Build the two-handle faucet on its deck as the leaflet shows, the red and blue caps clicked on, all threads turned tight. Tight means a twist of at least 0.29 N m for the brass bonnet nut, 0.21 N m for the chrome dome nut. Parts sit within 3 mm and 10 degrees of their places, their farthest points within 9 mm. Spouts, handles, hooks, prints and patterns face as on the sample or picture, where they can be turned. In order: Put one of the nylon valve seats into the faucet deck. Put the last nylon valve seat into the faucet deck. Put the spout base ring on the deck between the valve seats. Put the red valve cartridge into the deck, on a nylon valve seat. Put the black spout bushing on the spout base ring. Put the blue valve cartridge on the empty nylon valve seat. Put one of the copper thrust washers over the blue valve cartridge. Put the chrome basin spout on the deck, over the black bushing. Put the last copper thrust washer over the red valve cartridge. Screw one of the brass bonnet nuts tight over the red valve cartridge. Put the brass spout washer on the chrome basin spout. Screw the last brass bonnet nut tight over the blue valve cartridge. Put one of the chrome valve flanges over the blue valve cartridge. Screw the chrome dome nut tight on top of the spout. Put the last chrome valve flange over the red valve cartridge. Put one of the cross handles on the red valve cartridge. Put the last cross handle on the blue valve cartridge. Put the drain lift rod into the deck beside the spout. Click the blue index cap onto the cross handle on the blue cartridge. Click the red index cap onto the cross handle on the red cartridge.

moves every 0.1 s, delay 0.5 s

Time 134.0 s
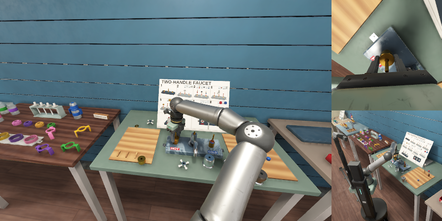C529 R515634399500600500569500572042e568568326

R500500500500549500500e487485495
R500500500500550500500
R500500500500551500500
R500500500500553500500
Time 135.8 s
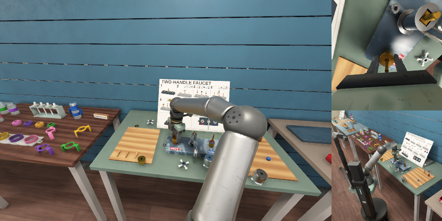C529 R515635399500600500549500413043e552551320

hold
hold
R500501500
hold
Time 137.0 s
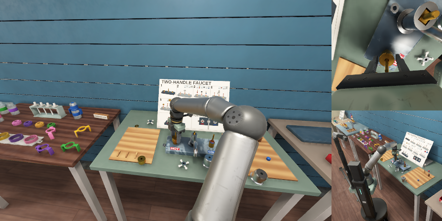C529 R515634399500600500548500412051e552550320

R470489524504489499500
R463504529505486499492
R460512532505484498500
R460512531506485498500
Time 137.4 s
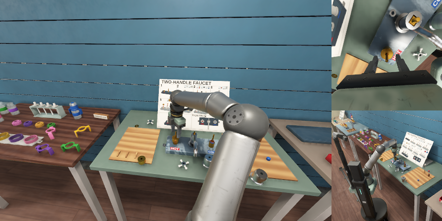C529 R514620400500600501549501413051e549547317

R460513531506485498500
R460513531506484497500
R460513532506485497500
R460512531506485497500
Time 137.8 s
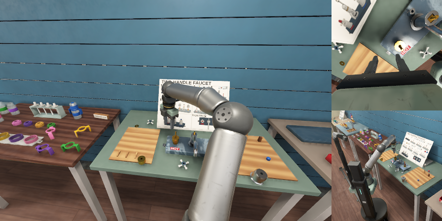C529 R501617410501600507564505423043e542553329

R461512531506485496500
R460512532506485496500
R459512532506485496500
R460512532506485496500
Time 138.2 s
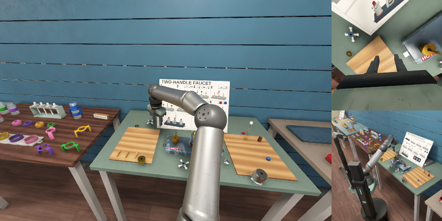C529 R483622424502599515581507441043e531562342

R460513531506485495500
R463515530506486495500
R471521523505489496500
R482526515503493497500
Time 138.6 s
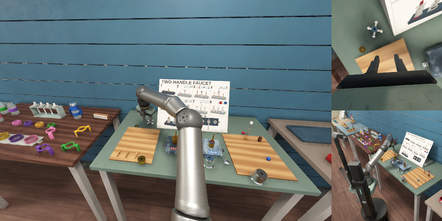C529 R466627438503597523592506461043e515573352

R492521508502497499500
R497514504501499500500
R500507501
hold
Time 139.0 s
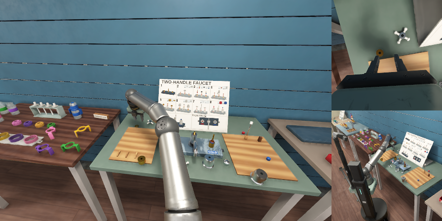C529 R449634451504595531598501482043e495588358

hold
hold
hold
R500506500
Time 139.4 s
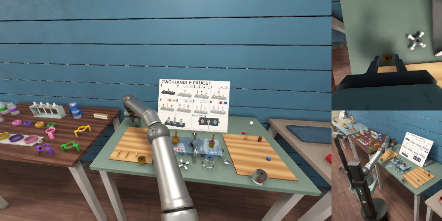C529 R445642454505594533599500487043e492592359

R500512501
R501513501
R500510500
hold
R500502500
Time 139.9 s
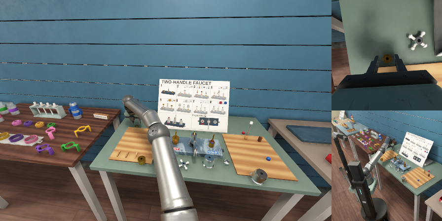C529 R445643454504594534599500487043e493592359

R500500500500500500493
R500500500
R500500500500499500493
hold
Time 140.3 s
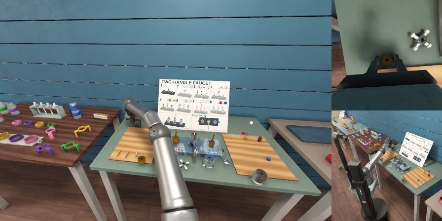C529 R445647454504594534599500487043e494594359

R500500500500500500493
hold
hold
hold
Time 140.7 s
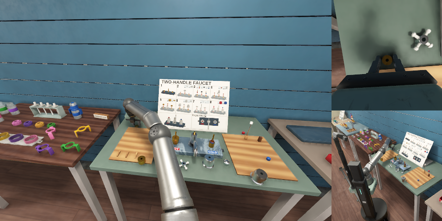C529 R445648454504594533599500487036e494594359

R501492499500500500493
R504482498500500500504
R513471492
R524466486
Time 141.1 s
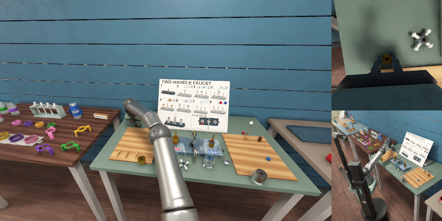C529 R445648454504594534599500487028e494594359

R535469480
R541479476
R545485473e551462478
R546487472
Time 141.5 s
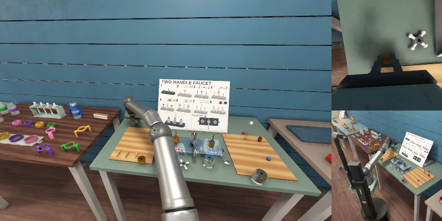C529 R448641452504594534599500487028e498589358

R546488473
R546489473
R545489473
R546488473500500500500
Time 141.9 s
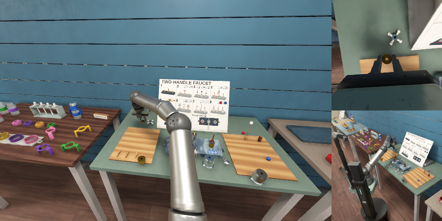C529 R465630442504594534599500488028e519572351

R546488474
R546488473
R545489473
R546488473
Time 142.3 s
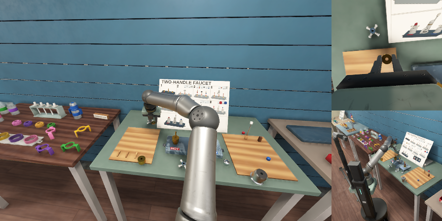C529 R483626432504594534599500487028e533562342

R546488474
R545489474
R545489473
R545489474
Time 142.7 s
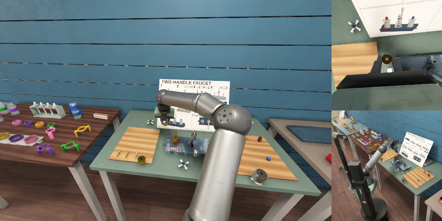C529 R505620418504594534599500487028e550551322

R541492476
R535495480
R524499486
R514502492
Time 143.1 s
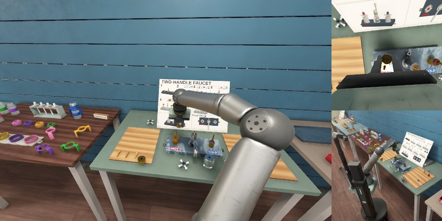C529 R525615406504594534599500488028e559546304

R506503497
R502501499
hold
hold
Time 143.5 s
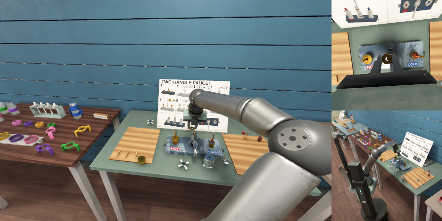C529 R540612398504594534599500488028e564545292

R500505500501500500507
R500510500502500499500
R500512500
R500512500
R500512500
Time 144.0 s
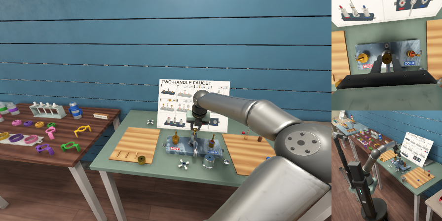C529 R542613397504594534599500488028e565545291

R500510500
R500506500
hold
hold
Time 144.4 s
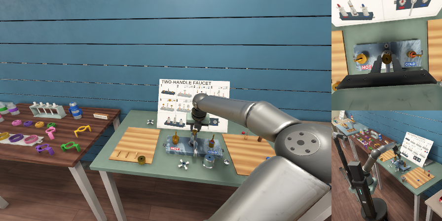C529 R542617397505593536599500488028e565545291

R500501500500500500512
hold
hold
hold
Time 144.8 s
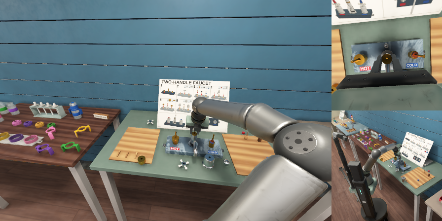C529 R542620397505593536599500488028e565545291

R500500500
hold
hold
R499492499
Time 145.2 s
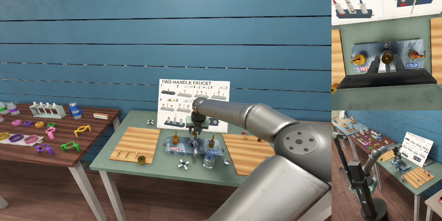C529 R542620397505593536599500488040e565545291

R495484498499500500500e499499498
R481480493497499500500
R466483488495498500514
R455494483493497500500
R451508481492497500500
R450516481493497500500
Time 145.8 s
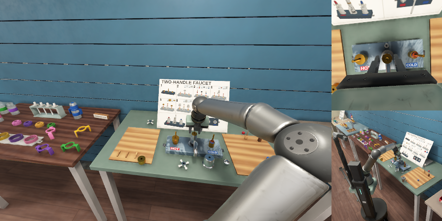C529 R541618396505593536599500488040e565545291

R450517481493496500500e485497516
R451517481492496500500e487500520
R450517481492497501500e485500521
R450516481493497501500e483501522
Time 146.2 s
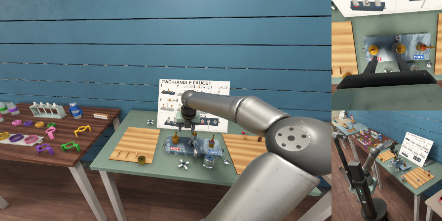C529 R523614389504596527600499491054e558541293

R451516481493497501500e483502524
R451517481493496501500e482504527
R452517482493496501500e481507528
R457517484494497501500e482509527
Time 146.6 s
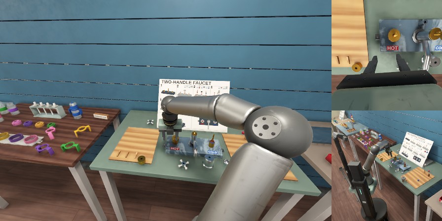C529 R501622381502599516600498497054e551540301

R464517486495498501500
R477515491496499501500
R488512496
R496507499
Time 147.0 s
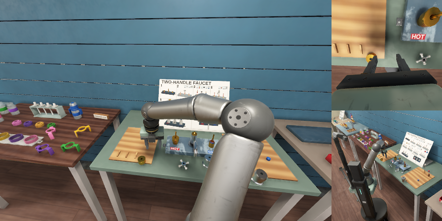C529 R482628374501600507600499502054e545541309

R499502499
hold
hold
R500506501500499500500
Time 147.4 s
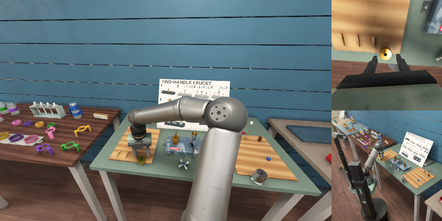C529 R468636369500600500600500504054e537545320

R500512500
R500516500
R500516500
R500514501
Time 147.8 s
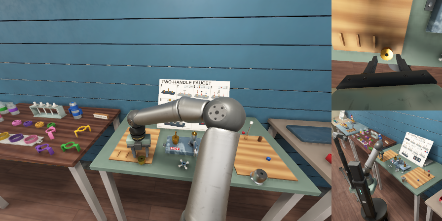C529 R468636369500600500600500504054e537545321

R500509500
R500504500
R500501500
hold
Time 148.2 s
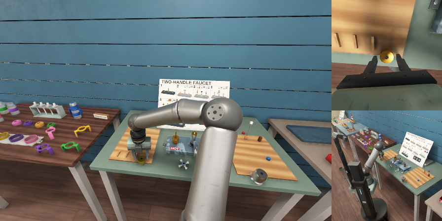C529 R468643369500600500600500505054e537547323

R500500500500500500460
R500500500500500500460
R500500500500500500490
R500500500500500500490
